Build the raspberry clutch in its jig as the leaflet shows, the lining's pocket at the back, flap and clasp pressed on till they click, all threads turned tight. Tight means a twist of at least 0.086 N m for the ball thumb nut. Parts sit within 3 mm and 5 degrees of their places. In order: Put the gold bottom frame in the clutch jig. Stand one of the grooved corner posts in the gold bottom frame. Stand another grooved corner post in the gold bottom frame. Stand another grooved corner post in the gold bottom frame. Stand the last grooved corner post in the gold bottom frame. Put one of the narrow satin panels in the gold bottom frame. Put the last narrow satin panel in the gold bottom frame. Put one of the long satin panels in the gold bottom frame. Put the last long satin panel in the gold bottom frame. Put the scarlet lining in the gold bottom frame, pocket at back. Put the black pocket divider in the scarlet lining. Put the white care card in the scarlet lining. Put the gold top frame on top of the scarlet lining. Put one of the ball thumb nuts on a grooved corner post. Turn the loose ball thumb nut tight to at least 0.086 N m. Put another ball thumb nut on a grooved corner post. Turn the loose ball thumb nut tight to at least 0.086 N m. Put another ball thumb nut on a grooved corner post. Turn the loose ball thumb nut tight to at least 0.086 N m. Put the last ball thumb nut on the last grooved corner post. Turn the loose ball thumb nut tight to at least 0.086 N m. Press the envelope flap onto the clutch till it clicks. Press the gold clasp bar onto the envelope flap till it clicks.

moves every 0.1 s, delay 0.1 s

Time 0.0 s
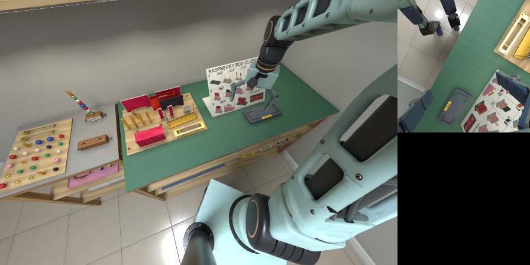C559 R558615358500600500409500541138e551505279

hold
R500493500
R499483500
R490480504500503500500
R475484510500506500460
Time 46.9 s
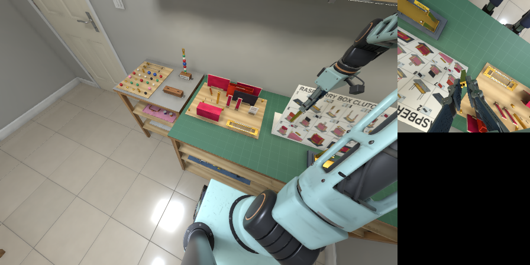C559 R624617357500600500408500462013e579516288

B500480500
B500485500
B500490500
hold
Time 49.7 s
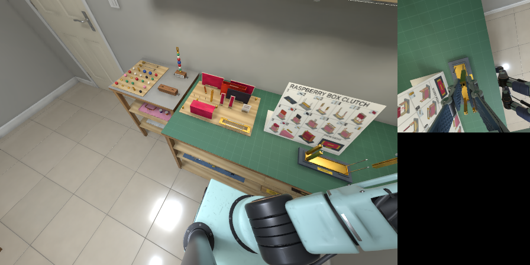C559 R693620298500600499459499409013e612532266

hold
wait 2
R500501501
R500503502
R500505503
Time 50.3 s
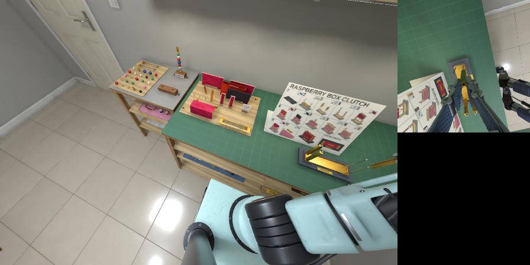C559 R693621298501600499459499409013e612532266

R500506502
R500506501
R500505500
R500506500
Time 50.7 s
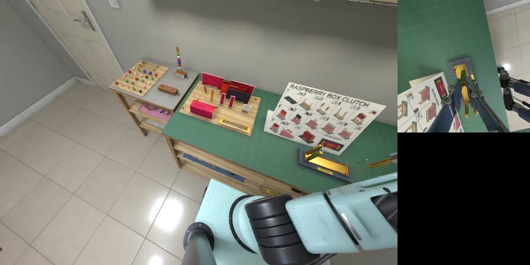C559 R693623299501600499459499409013e613533266

hold
R500502500
R500500500
hold
hold
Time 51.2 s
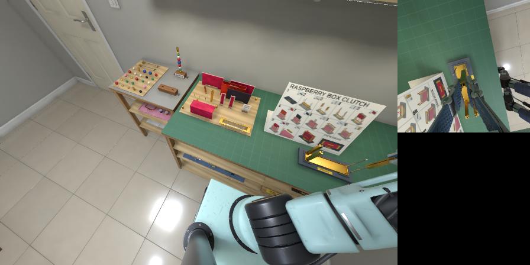C559 R693625299501600499459499409013e613534266

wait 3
R500510500
R500520500
R500533500
R501546500
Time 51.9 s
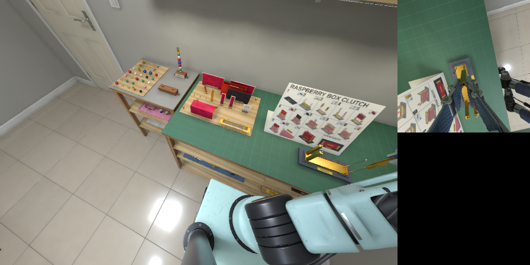C559 R693628299502600499459500409013e614534267

R501534500
R500528499
R500531500
R501530500
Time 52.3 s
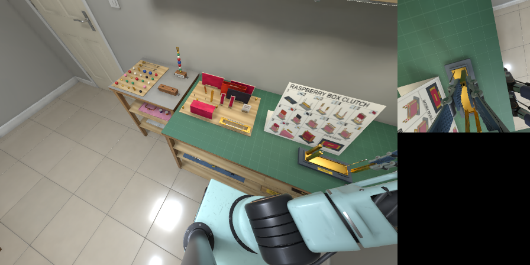C559 R693644299501600499459500409013e617539267

R500522500
R500513500
R500506500
hold
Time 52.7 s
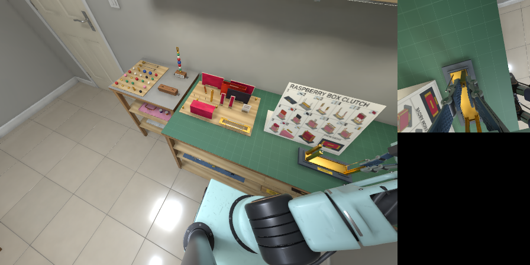C559 R693652299501600499459500409013e620543268

hold
R501501500
hold
hold
hold
R500500500
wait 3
R500500500500500500510
R500500500500500500509
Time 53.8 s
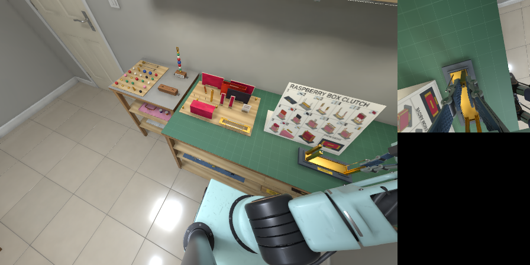C559 R693652299501600499459500409013e619543268

hold
hold
R500498500
R500490500
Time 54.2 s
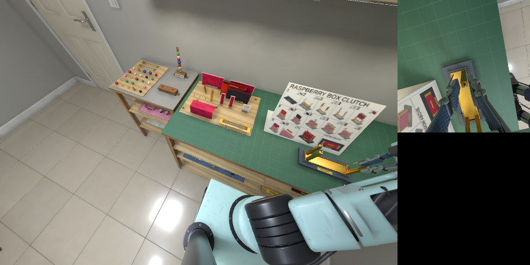C559 R693652299501600499459500409022e619543268

R497479503500499500500
R486467511500496500500
R473465521500493500500
R460477531500490500500
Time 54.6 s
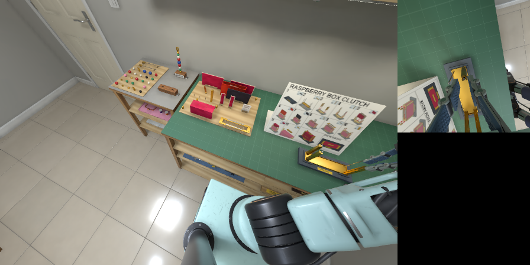C559 R690644301501600500461500408022e616538268

R452492537501487500500
R449499540501486500500
R448499541501486500500
R449499540500486500500
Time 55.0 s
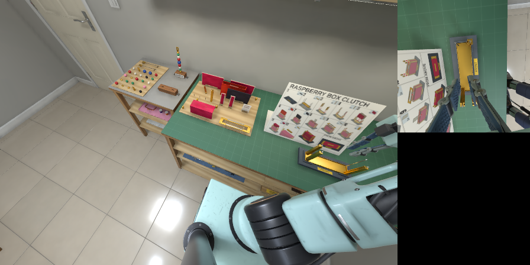C559 R671638316502600501478501402022e605526271

R450500539500486500500
R448500540501486500500
R449500539501486500500
R449499540501486500500
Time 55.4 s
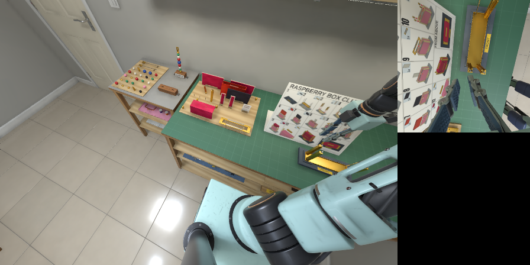C559 R648637333503600502499502400022e596521276

R448499541501486500500
R449500539501486500500
R449500540501486500500
R449499541501486499500
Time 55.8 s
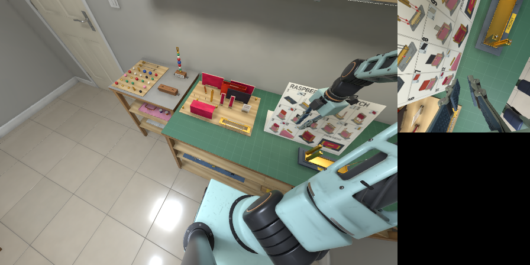C559 R623637353503600504523503403022e587519285

R448499541501486499500
R449500540501487499500
R450500539501486499500
R448499540501486499500
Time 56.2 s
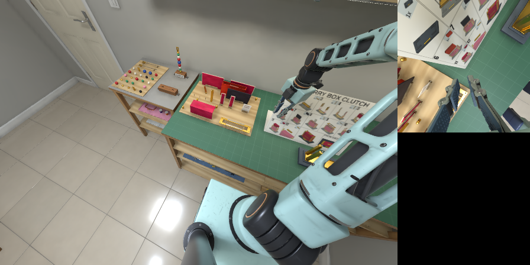C559 R603637368504600505540503409022e583520292

R448499540501486499500
R449500540501486499500
R449500540501486499500
R448499541501486499500
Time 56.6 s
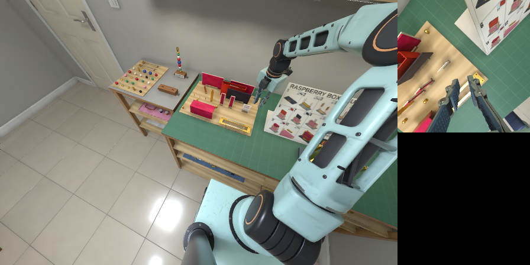C559 R581637385504600507559503419022e576525303

R449499540501486499500
R449500540501486499500
R448500541501486499500
R449500540502486498500
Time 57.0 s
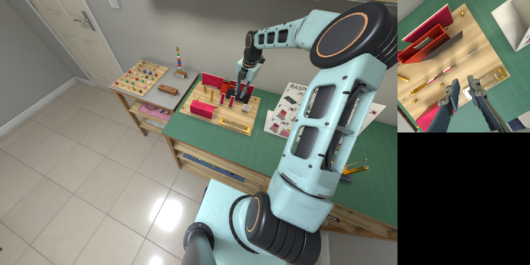C559 R558636403504600508575502434022e567535316

R448499541502486498500
R448499540501487498500
R453502537501488499500
R464514528502490499500
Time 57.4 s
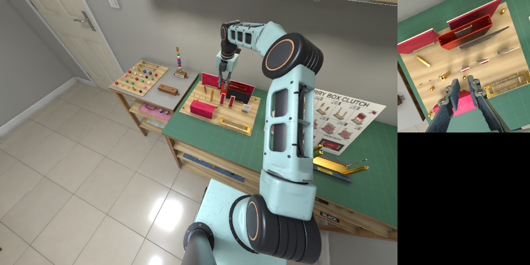C559 R536636420505599509587500450022e553550329

R479527518502494499500
R491529510
R498524504
R500513501
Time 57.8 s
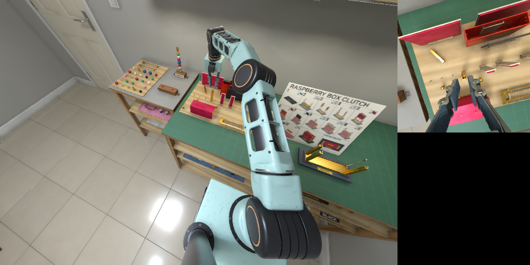C559 R525645428506599510591499459022e542567336

R501504500
hold
hold
R500507501
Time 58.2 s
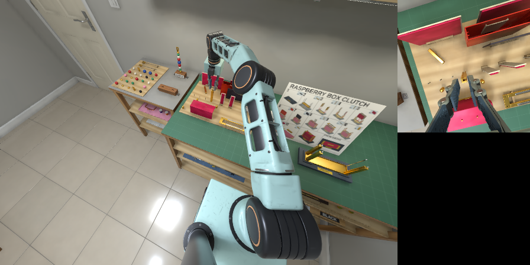C559 R525649429506599511591500459022e542567336

R501514502
R501517501
R500514501
R500508500
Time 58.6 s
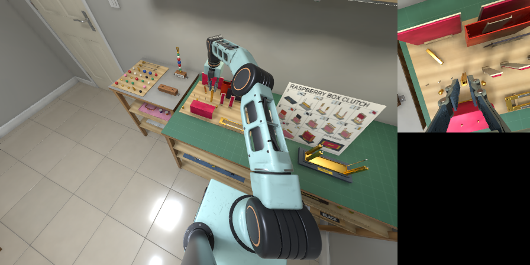C559 R525654429505599511591500459022e542570337

hold
hold
hold
R500500500500500500478
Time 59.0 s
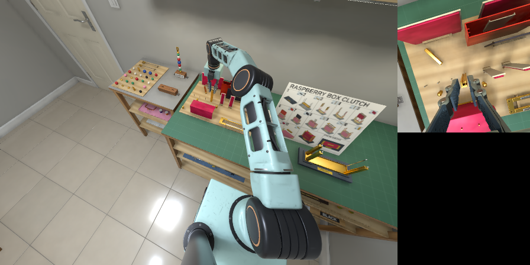C559 R525655429506599511591500459022e542570337

hold
hold
hold
hold
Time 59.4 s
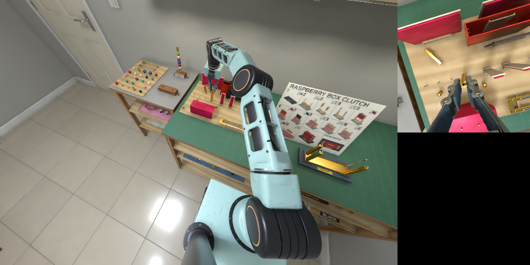C559 R525655429505599511591500459014e542570337

hold
hold
hold
R500489500
R500476500
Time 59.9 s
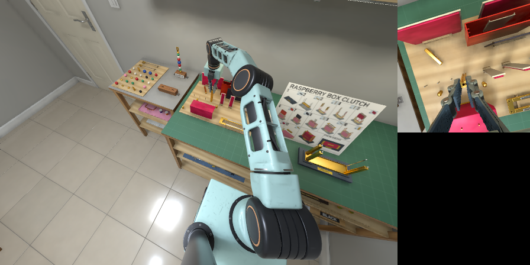C559 R525655429505599511591500459013e542570337

R500458500
R501444499
R505437495
R512439490499502500500
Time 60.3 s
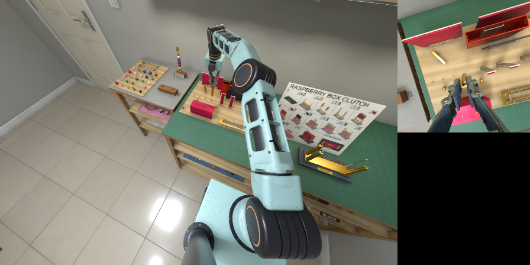C559 R525639429505599512591500459013e541564335

R526457481499512502500
R538474473500523503500
R548487466499528504500
R551494462498529504500
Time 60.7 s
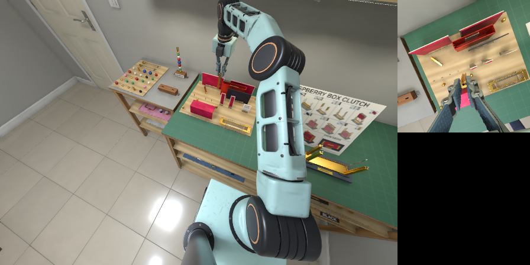C559 R536619422506599511582502443013e550547328

R554498461498529504500
R555498461498528503500
R554497461498528503500
R553498462498528503500
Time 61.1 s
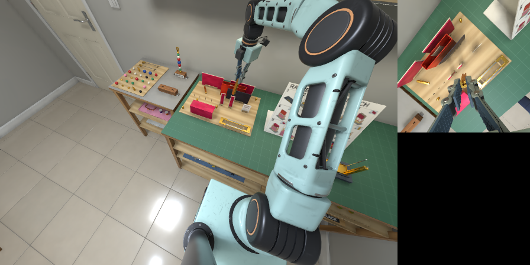C559 R562617403503600507546505411013e566527310

R553498462498528502500
R553497462497528502500
R553497462497528502500
R554498462498528502500
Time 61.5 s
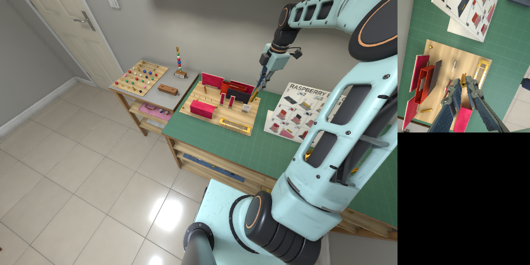C559 R582616389502600504510504401013e572522301

R554498461498529501500
R554497461497528501500
R553497462497528501500
R553498463498528501500
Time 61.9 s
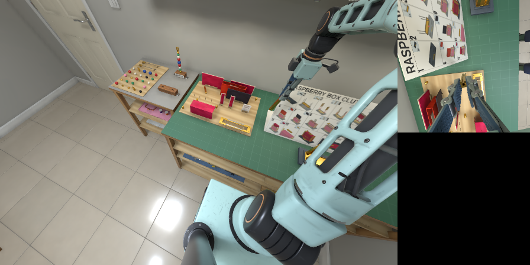C559 R609615370500600500463500407013e578517291

R554498462498528500500
R553498462497528500500
R554498461497528500500
R555498462497528500500
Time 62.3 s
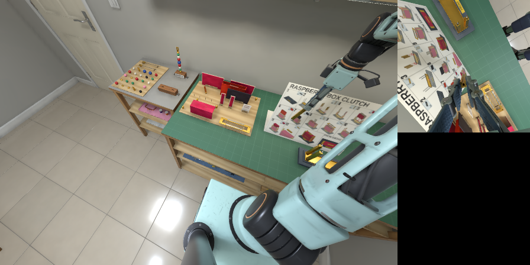C559 R629614355499600498431498428013e582518287

R554497462497528499500
R554497462497529499500
R554498461497529499500
R555498461497528499500
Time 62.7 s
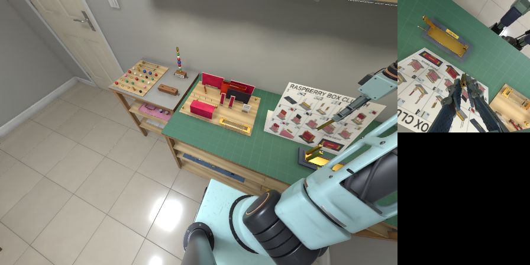C559 R656613336497600494405495469013e594523285

R554498462497528498500
R554498462497528498500
R553498463497527498500
R553499463496527498500
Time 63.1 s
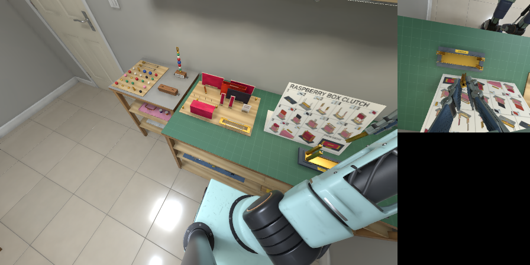C559 R677612322496600492400496506013e604531284

R543507470497522498500
R530517479498516498500
R516522489498509498500
R507522496
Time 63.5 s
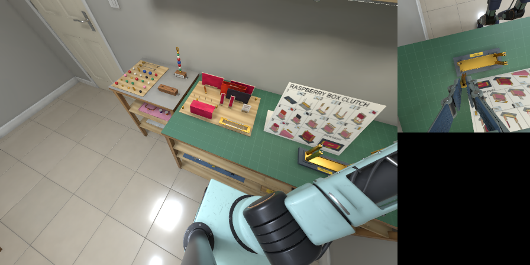C559 R695615309494599489408499538013e617549283

R501514500
hold
hold
hold
